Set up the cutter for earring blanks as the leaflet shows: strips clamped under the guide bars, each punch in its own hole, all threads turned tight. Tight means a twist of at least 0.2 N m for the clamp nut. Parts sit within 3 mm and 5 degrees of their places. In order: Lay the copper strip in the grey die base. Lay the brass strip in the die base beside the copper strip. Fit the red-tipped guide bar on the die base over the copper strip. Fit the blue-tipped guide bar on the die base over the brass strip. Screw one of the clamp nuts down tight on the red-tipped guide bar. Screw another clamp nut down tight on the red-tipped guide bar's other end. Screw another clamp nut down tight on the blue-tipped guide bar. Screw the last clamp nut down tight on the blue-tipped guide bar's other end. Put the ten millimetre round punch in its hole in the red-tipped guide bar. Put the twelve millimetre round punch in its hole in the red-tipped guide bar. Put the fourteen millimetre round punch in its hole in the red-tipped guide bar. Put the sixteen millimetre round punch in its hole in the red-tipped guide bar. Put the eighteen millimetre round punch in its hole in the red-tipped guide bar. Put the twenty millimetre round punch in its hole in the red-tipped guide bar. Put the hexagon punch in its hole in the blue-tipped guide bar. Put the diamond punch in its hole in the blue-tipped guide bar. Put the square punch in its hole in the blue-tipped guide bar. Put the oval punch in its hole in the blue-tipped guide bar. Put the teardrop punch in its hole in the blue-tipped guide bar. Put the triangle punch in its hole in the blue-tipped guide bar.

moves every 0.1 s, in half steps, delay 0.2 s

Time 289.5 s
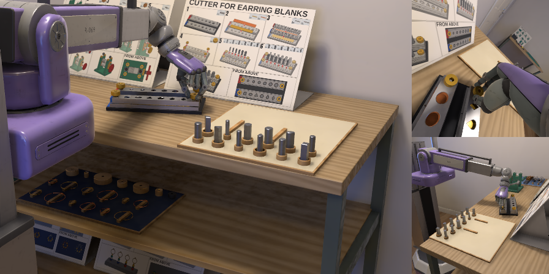C522 R489644695504600499592496461016t514533621i525564623m506564623r492530571l484530562e452591677

R504500499500576500500t505528486i495482495m499486494r500499496
R503498497498574501500t505526487r500500496l500501498
R503498497499570503500t505526488m500487495r500500496
R500498496501554502500t505526488i496483495m501488495
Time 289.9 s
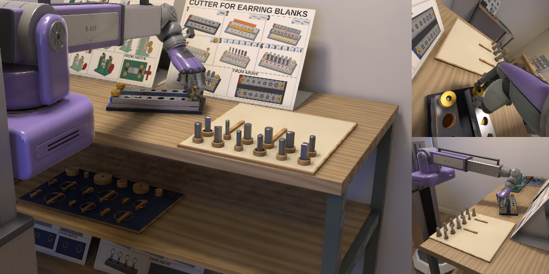C522 R490644695503600498560497420016t514533621i525564623m505564622r492529567l483530558e459591691

R500498496501536502500r500500497l501500500
R500498496500518500500t505525489i496484495m500489495
hold
Rt506526488
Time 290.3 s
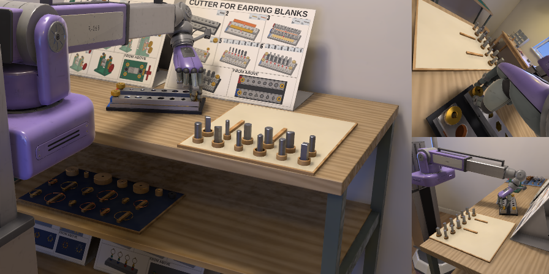C522 R490644695501600497530497405016t514532621i525563623m506564623r492529564l483531557e468591698

R499498496501500502500t507528487i496484495
Rt507530486i496483495m500488495
Rt507531485i496481494m500487494
Rt503517494i498490498m500493498r500500499
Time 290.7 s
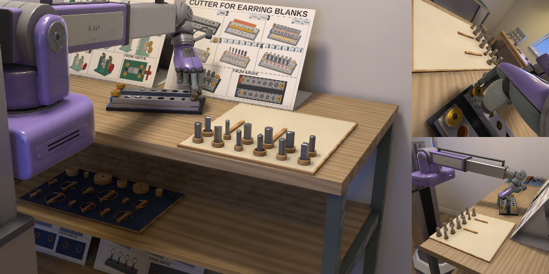C522 R490644695501600497528497404016t514532621i525564623m505563622r492529564l483531556e469591699

R499498496500498500500t499500500i500499500m501500500r500500501l500500501
R499498496500490500500t500499500i500501500m500501500r499500500l499500500
R499500496501476502500r500500499l500500499
R499500496501450502500t500500499i500501500m500501500r500500499l501500500
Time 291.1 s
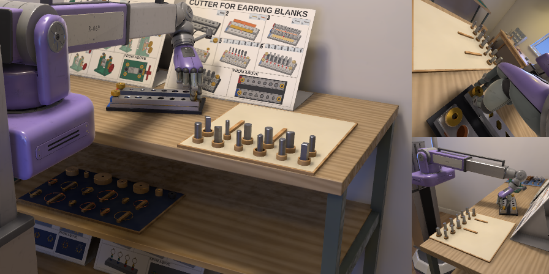C522 R490644695502600497529496404019t514530622i525564623m505564623r493529565l483531557e469591699

R499500498500420500500i500501500m500502500l501500500
R499498498502398499500t499496500i500507500m500505500r500500501l500500501
R499498498502388499500t499494500i499509499m500506500r499501506l500500506
R499498496501402497500t500493500i499504499m501504500l500499507
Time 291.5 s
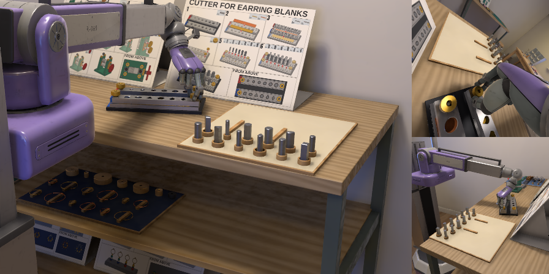C522 R490644695502600497564497423022t515529621i525567623m505566623r492529564l483531556e462591693

R499498496501430497500t500495500i499499499l500501507
R499498498501458497500t500499501m501500500r500501507l500501504
Rt500501501r500502507l500501503
Rt500502500i500499500r500500504l500500505
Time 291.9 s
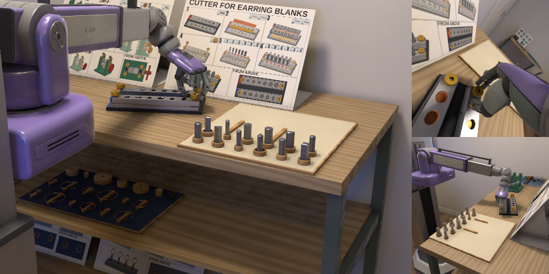C522 R489644695503600499596497472033t515523621i524571623m506571623r492530571l482531563e453590677

Rt501503500r500501503l500501506
hold
Rt501501500m500499500
Rt501500500i500496500m500495500
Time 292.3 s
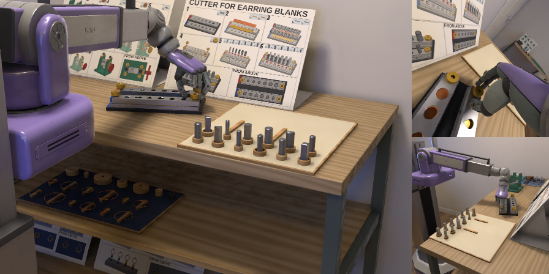C522 R489644695504600499597496477032t514523622i524570623m506571623r492531577l482531569e452590674

R503500497500502500500i500493500m500492500
Ri500491500m500496500
R501500497500502500500t501506499i499499500m500499499
R500500500500502500500t501512497i499499499m500498498r500499497l500500499
R500500500500504500500t501514497i499497499m500495498r500499496l501500498
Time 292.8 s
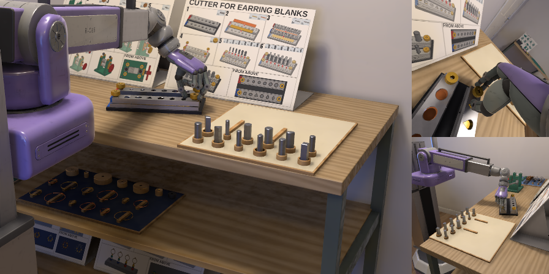C522 R490644695504600499597496476029t515522622i524566623m506566623r492531578l482532570e452590674

R501500497500506500500t502511498m500496499
R499498498500512500500m500496499r500499497l501500499
R499498498500526500500t501506499i499496499m500495499l500500499
R500498500500542500500t501507498i499495499m500494498r500500497
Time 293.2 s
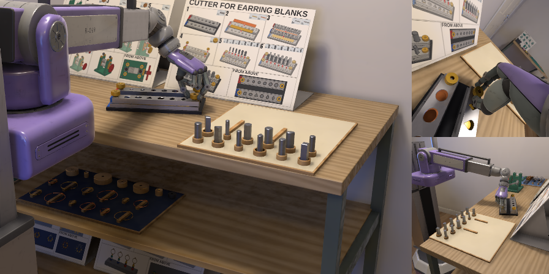C522 R490644695504600499596496473020t515530621i524566623m506565622r492531576l483532568e452591675

R500498500500550500500t501509498i499494499m499493498l500500499
R499498498500552500500t502510497i499493499m499492498l501500499
R501498497500554500500t504511497r500500498
R501498497498554501500t505512496i498492498m500492497l501500499
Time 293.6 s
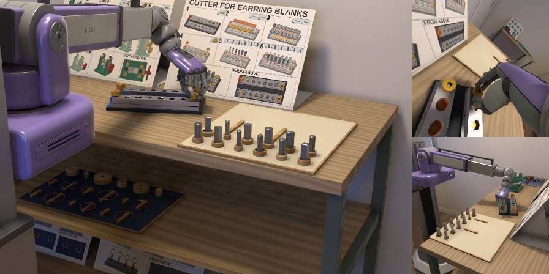C522 R490644695503600499587496450019t513531621i524565623m506565623r492530574l482532566e454591682

R501498497499552503500t505513496i498491498m500492497r500499498
R501498497501552502500t506514495m500491497
R502498499500552500500t507516495i498490498m500492497r500499498
R502498499500550500500t508517494i498490497l501500499
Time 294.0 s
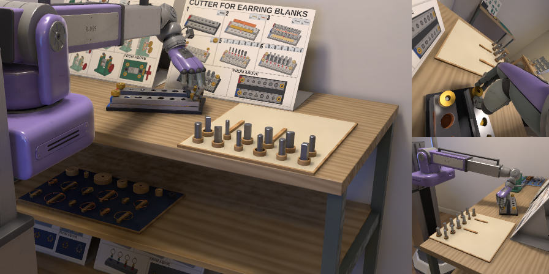C522 R489644695502600497563496423018t512531621i524565623m506563622r492530572l483531565e460591691

R502498499500540500500t508520493i498487497m500491497r499500498
R504498499501528502500t510520492i498486496m499490496r499500498
R504498499499514503500t511521492i497485497m499489496r500500498
Rt512522491i497485496r500500498l501500500
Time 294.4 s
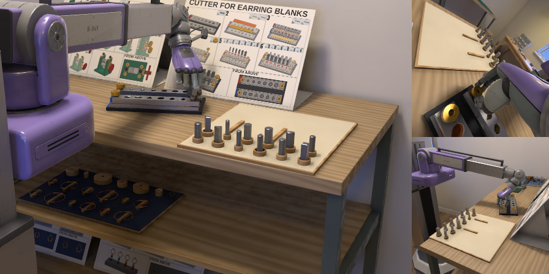C522 R489644695502600497534496406016t510532620i524565623m506562622r492529571l483531563e467591697

Rt513523490i497484496r500500497l501500499
Rt513525489i497483495m500490495
R504498500502500499500t513526488r500500497l501500499
Rt514527487i496482494m500490495r500500497l501500499
Rt514528487i496481494m500489495r500500497l501500498
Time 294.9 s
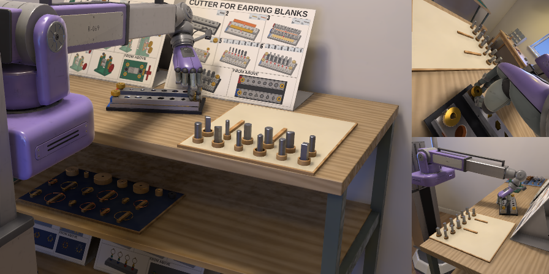C522 R489644694501600496528496404014t510533621i525564623m506560622r492529569l483531562e468591699

Rt508514495i498490498m500494498r500500499l501500500
R504498500500498500500t500499500i501500500m499500500r500500501l500500501
R504498500500494500500m499500500
R504500499500486500500t500499500i500501500m500500499
R504500499502466499500m501501500
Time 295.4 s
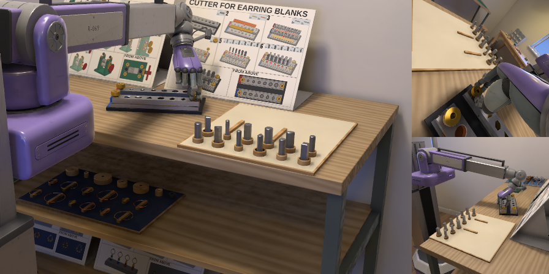C522 R489644694501600496529496404016t509532621i525565623m506561622r492529568l483531561e468591699

R502498499502438499500t501499500i500501500
R502498499502420499500t502495500i500505500m500505500r500500501l500500501
R499498498500412500500t504493501i500508500m500507500r499500503l500500502
R499498498500424500500t505495501i499504500m500507500l500502504
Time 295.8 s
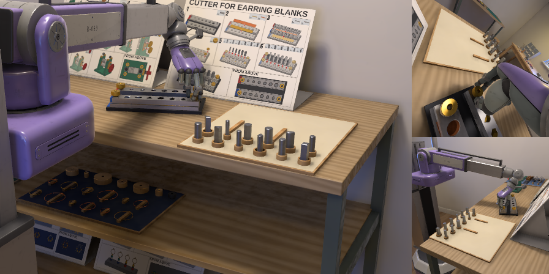C522 R490644695502600497556497417020t509530621i525567623m506564623r492529569l482531561e463591695

R499498498502448499500t505497501i499500499m500504500r499501503l500502505
R501498497502474499500t504498501m500501500r500501503
R499500498502490499500m500499500r500501503l500500506
Rr500501503
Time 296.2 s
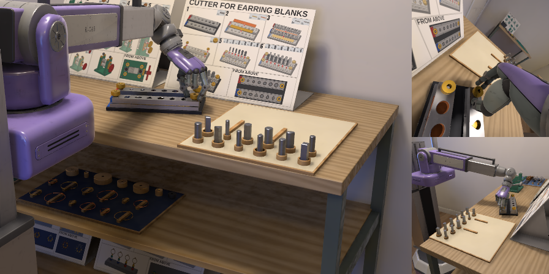C522 R490644695503600498587497450031t515524622i524571623m506571623r491530573l482532565e455591683

Rt501500500r500501503
R501500497
Rt500501500m500499500
Rt499505500i500496500m500495500
R501500497500502500500t499508500i500493500
Rt499510500i500491500m500495500
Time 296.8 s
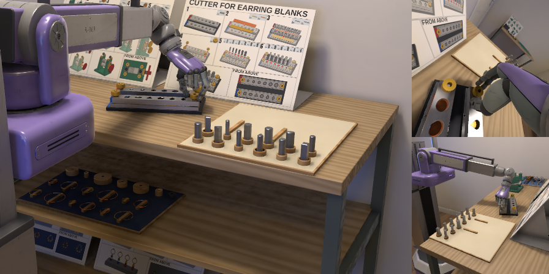C522 R489644695503600499588497452030t516525622i524570623m506570623r492531578l482532570e454591682

R501500497500504500500t500504500i500501500m501500500
Rt501507497i499496499m500495498
Rt503524489i497486496m499486494r500499497l501500498
R501500497500504500500t505538478i496476492m499478489r500499496l502499496
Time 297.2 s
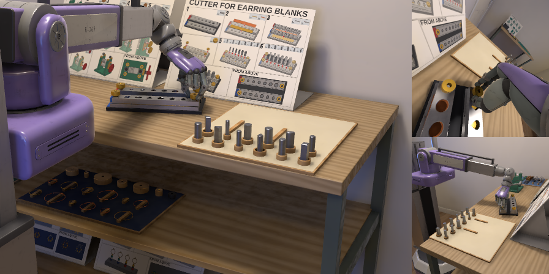C522 R490644695503600499587497451021t515530622i525566623m506566623r492531578l482532570e454590682

R499498498500510500500t506541474i496474491m499477488r500499496
R499498498500524500500t507541474m498477488r500499496l502499496
R499498498500538500500r500499496l501499496
R501498497498548501500t508539476m499477489r500499496l501499496
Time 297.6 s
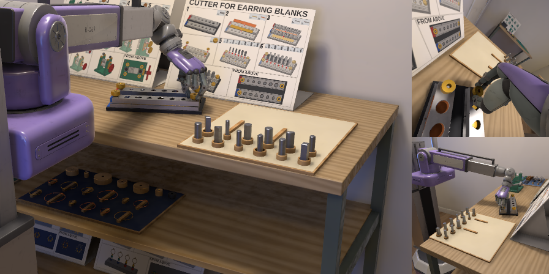C522 R489644695503600499585497448017t515533621i524565623m508564622r492530575l483531567e455591683

R501498497498548501500t508537478i496476491m499478489r500499496l501500496
R500498496500548500500t510535480i496478493m498479490r500499496l501500497
R500498496500550500500t511533483i497481494m498480491r500499496l501500497
R500498496500550500500t512531484m500484493r500499496
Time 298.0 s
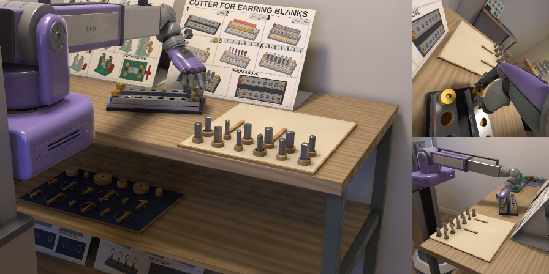C522 R490644695502600497567496426016t510533621i524564623m507565623r492529570l483530562e459591691

R501498497500546500500t513529486i498482495m497485493r500500496l500501498
R502498499500534500500t513527487i498483495m498487494
R504498499499522503500t513526488m499489495r499500497l500501499
R504498499501512502500t513525489m500492497r499500497
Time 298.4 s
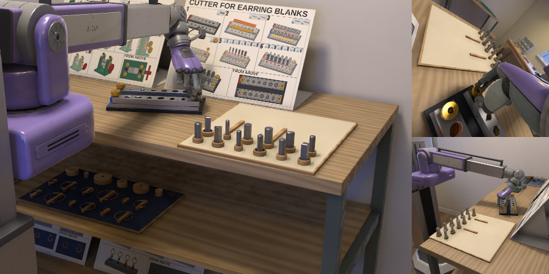C522 R489644695502600497539496408014t509534621i524565623m506562622r492528566l483530558e465591697

Rt514526488
Ri495482495
R504498499500500500500
Rt515526487
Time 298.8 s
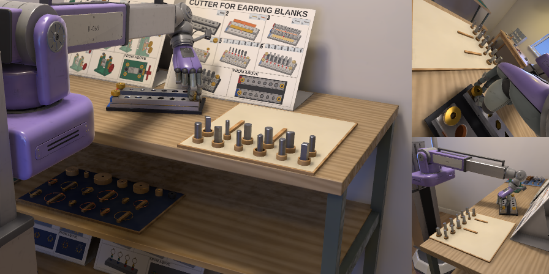C522 R489644695501600497529496404013t510534620i526565623m505560621r492528564l483531557e468591699

Rt508514495i499491497m500496498r500500499
Rt499500500i501500500m500501500r500500501
Rt500499500i501500500r499500500
Ri500501500m500501500r500500499
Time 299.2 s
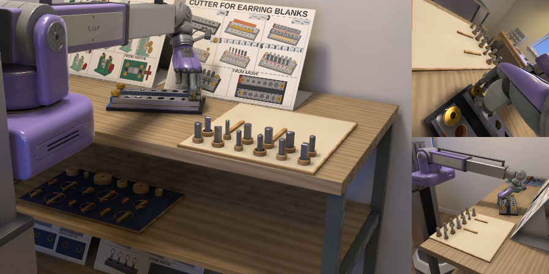C522 R489644695501600496528496404013t510534620i524565623m505560621r492528564l483531556e468591699

R504498499t501500500m500501500r500500499
Rt502499500i500501500m500501500
Rt502495500i500504500m500505500r500500501l500500501
Rt505490501i500507500m501510501r500500503l500500502
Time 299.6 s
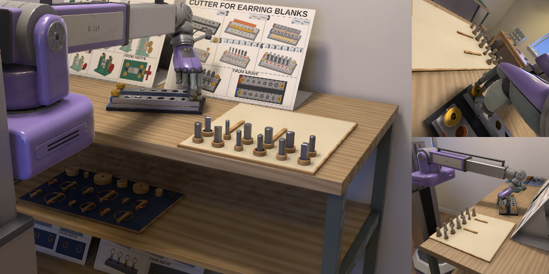C522 R489644695501600496528496404017t508532621i525567623m505562622r492528565l483531557e469591699

Rt507490501i499505500m501511501r499502509l500500509
Rt504496501i499501500m501505501l500500506
Rr500501504l500501509
Rt500502500r500501503
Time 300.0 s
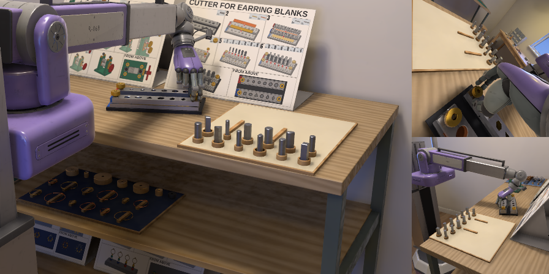C522 R490644695501600496528496404033t513523621i525573623m506571623r492529569l483531560e469591699

Rm500499500r500501503l500501506
Rr500501503l500501502
Rl500501502
Rr500500501l500501502
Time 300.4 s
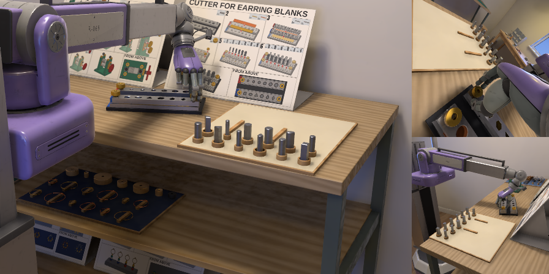C522 R490644695501600496528496404033t515523622i524572623m506572623r491531576l482531568e469591699

hold
Rt500501500i500499500m500499500
R504498499t501503500i500497500m500498500
R506498498500496500500t501508498i499494499m500496499r500499497l501500498
R504498499500488500500t500501500i500499500m500499500r500500499l500500501
R501498497500474500500i500502500m500501500l500500501
R499498498500448500500t500497501r500500501
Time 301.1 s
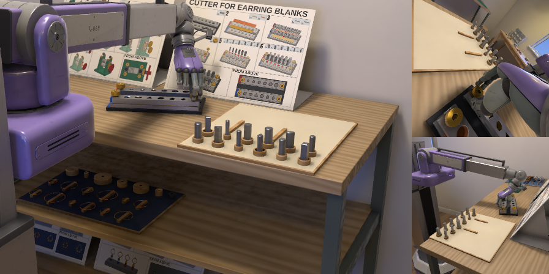C522 R490644695501600496529496404027t515527621i524568623m506569623r492531578l482532570e469591699

R499498496500422500500
R499498496502408499500
R499498496502408499500
R499496496500430500500t496502500
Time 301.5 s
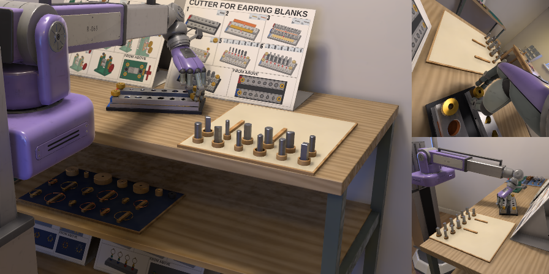C522 R490644695502600497559496419031t516524622i524570623m506570623r492531578l482532570e462591693

R500498494499454498500t493503499
R500498494502478499500t490504499
Rt488504499
Rt486504499
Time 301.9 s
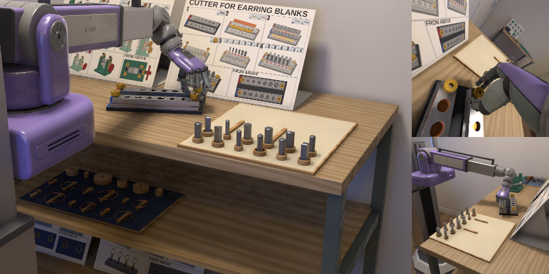C522 R490644696503600498590496457032t523523623i524570623m506570623r492531578l482532570e454591681

Rt484504498
Rt483505498
R500498489498500501500t489505499i500496500m500497500
R501498485t492508500i500495500m500493500
R501498485498502501500t492512500i500494500m500493500
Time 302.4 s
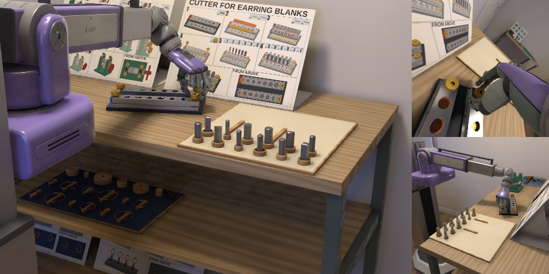C522 R490644696503600499592497460031t523524622i524570623m506570623r492531578l482532570e454591680

Rt491507499i500494500m500501500
R500500489498502501500t489510498i500494499m500502499
R501500491498502501500t490512496i499496499m500495498r500500499
R501500491498504501500t492527490i498490497m500487496r500499497l501500498
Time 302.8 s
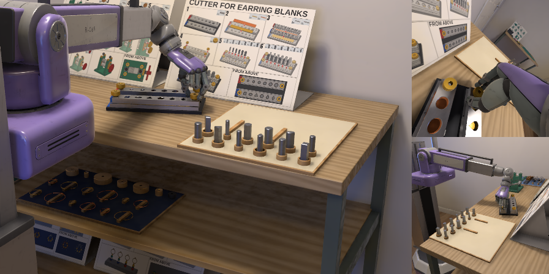C522 R490644695503600499591497459027t526524624i524565623m506567623r492531578l482532570e454590680

R501500491499508498500t495542480i497481494m499480492r500499496l502499496
R501498491499520498500t497550470i496475491m498475488r500499496
R499498492498536501500t497539475i496476491m498477488r500499496l502499496
R499498492498548501500t496537477m498476487r500499496l502499496
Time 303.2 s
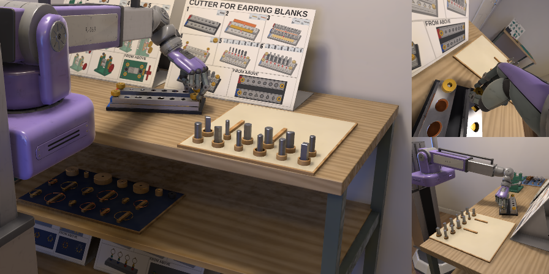C522 R490644695504600499589496455012t526535620i524561622m506563622r492530576l482531568e454590680

R495498491499552503500t493523485i498481492m497480489r500499496l501499496
R491498499500554500500t493512493i501481493m498485492r500499496l501499496
R493498503500554500500t492507497i500485495m499490496r500499496
R495498504500554500500t488504500i497488497m501494499r500499496l501500497
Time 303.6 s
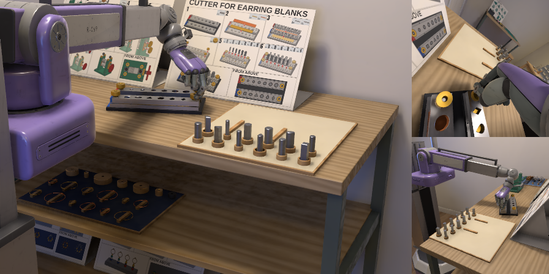C522 R491644693503600497570496429000t530555612i522558622m506554619r492529572l484530562e458591687

R497500503499554503500t486499502i496491497m502497500r500499496
R497500503499546503500t486494504i499493498m501498500r500499496
R498500505500534500500t486492505i500495499m500499500r500500496l500501499
R495502504500520500500t486490506i500497499m500499500
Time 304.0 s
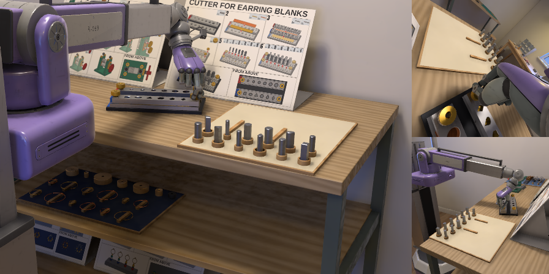C522 R491643693502600496540496409000t531553614i523558622m506556621r492528568l484530559e465591695

R495502504t486489506i500498499m500499500r500501498
Rt486487507i500498500m501500500r499501499l500501503
Rt486486507i500499500r499501502l500501505
Rt486486507r499501503l500500506
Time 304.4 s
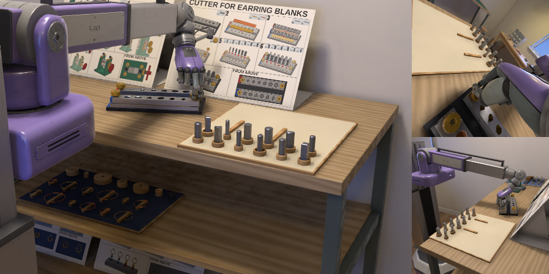C522 R491643693502600496529495404000t530552614i523559622m506558622r492528566l483531557e469591698

Rt489485507i500499500m499500500r500501503l500500502
R493502503t489482507i500501500m499502500r500501503l500500502
R492502501t490477507i500506500m500507500r500500504l500500502
R490502502501498502500t490473508i501510501m500510500r500501507l500501509
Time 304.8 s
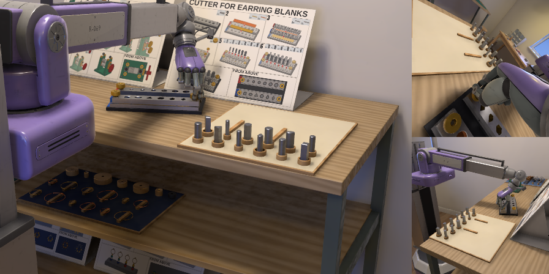C522 R491643693502600496529495404000t529552615i523560622m506560623r492530570l483531561e469591698

R490502502501496502500t489471508i501510500
Rt485467509i500504500l500501503
R491504504500496500500t482464508l500501502
R489506504501490502500t479461508
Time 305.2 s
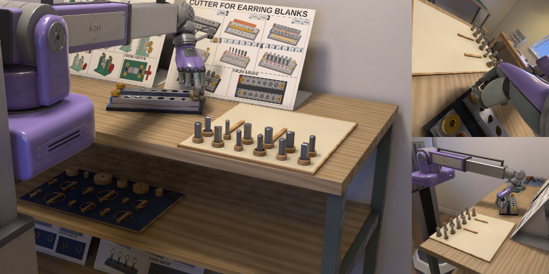C522 R491643693501600496530496405007t530547614i524570623m506569623r492531577l483531569e469591697

R489508504501476502500t477460506l500501502
R489510500499450503500t475467503
R497500497500422500500t496503500
R500498496500408500500t506517500l500500501
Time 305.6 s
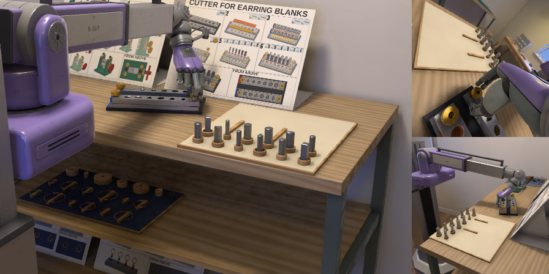C522 R490644694501600496541496409046t510509623i524570623m506570623r492531578l482532570e467591697

R500496496500408500500t509519500
R500496496500430500500t504518498
R502498493501456497500t498519497
R503498492501478497500t494520496
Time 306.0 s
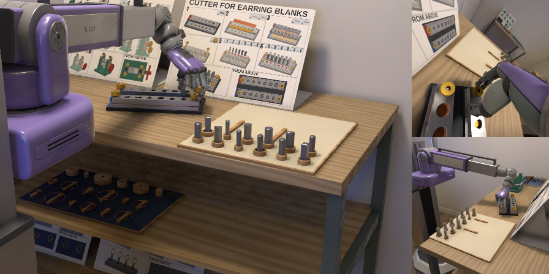C522 R489644695502600497585497448043t520511624i524570623m506570623r492531578l482532570e456591685

Rt491520496
R503498490500498500500t490520496
Rt489520495
Rt488521495
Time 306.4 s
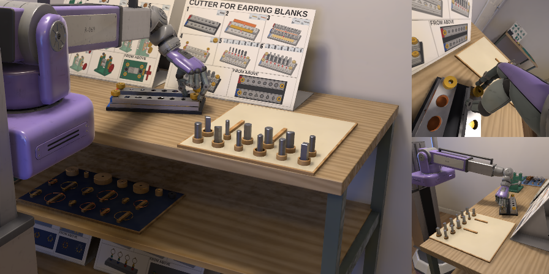C522 R489644695503600498592496460037t525517623i524570623m506570623r492531578l482532570e453591679

R507496489t487522494
R507494489t486523494
R507492489t485524493
R508492486t484526492
R510492486t483527491
Rt482528490
Rt481530489
Rt481531488
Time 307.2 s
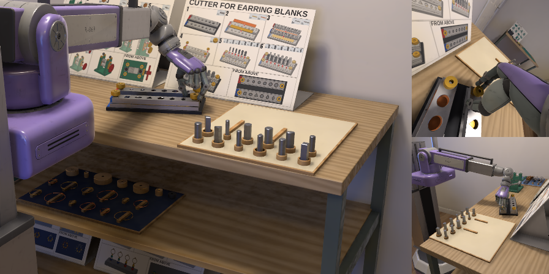C522 R489644695503600499592496460037t524518623i524570623m506570623r492531578l482532570e453590679

Rt481532488
R509494484498502501500t481533487
R508496482498514501500t482534486
R508498482498530501500t482535486
R509498484498546501500t483536485
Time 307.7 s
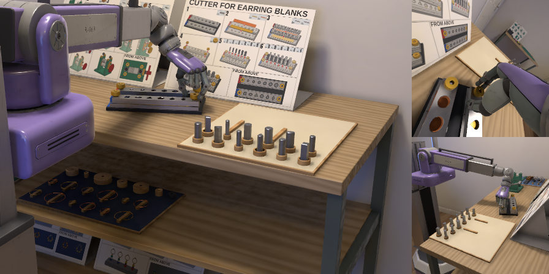C522 R489644696503600499591497458037t522518623i524570623m506570623r492531578l482532570e453590679

R509496484498554501500t484537484
R509494484496552500500t487538484
R507492485496544500500t490539483
R507490485496530500500t493540483
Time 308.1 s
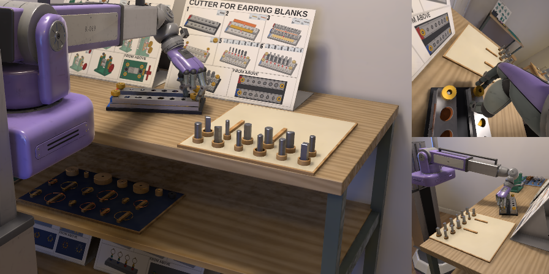C522 R489644695502600499573498432037t513518623i524570623m506570623r492531578l482532570e457590687

Rt496540483
R507488485498488501500t499540482
R505488485498468501500t501541482
R505490485498450501500t501541482
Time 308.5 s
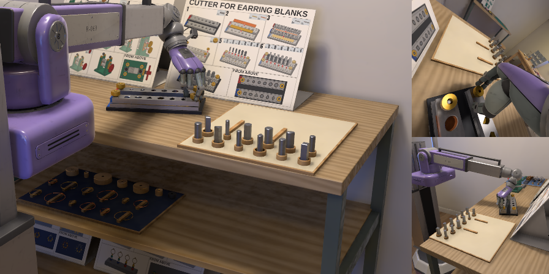C522 R490644695503600497560496420036t508519622i524570623m506570623r492531578l482532570e461591692

R505494490501438502500t502520491
R505500496500444500500t509504499
R502500499500456500500t504479511
R500500500500474500500t505474512
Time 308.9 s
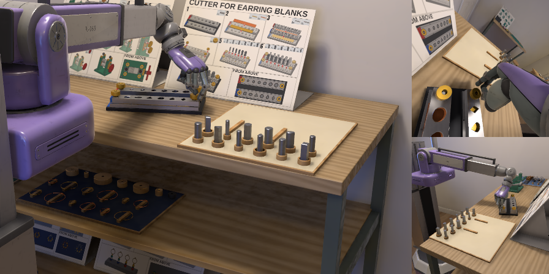C522 R491643693503600498584497445001t509554609i524570623m506570623r492531578l482532570e457590684

R501502497502488499500t503471512
R500506500t505469511
Rt504468509
Rt503466508
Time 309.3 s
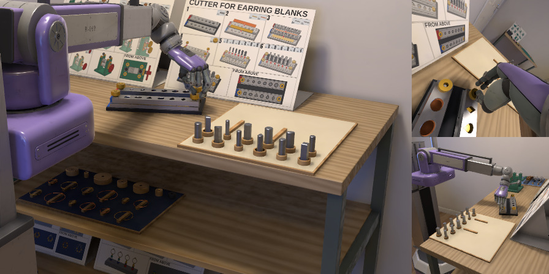C522 R491642693504600498592496460012t515543615i524570623m506570623r492531578l482532570e454589679

Rt503464507
Rt502463507
R496510501t502463506
R497504499t501462506
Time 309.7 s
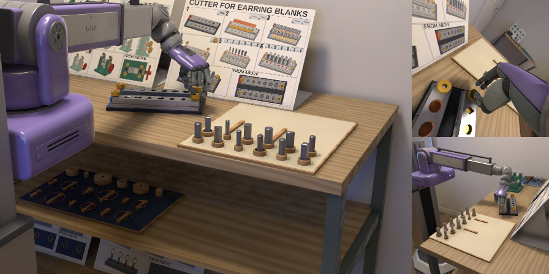C522 R491641693504600498592496460018t517537618i524570623m506570623r492531578l482532570e454589678

R497498499t501461505
R496494501t500461503
R497494503t498490500
R497490503500500500500t497519499
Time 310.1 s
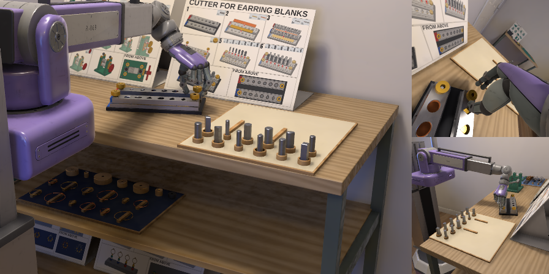C522 R491640693503600499592497460048t518507624i524570623m506570623r492531578l482532570e454587677

R497492503t497525499
Rt499518498
hold
hold
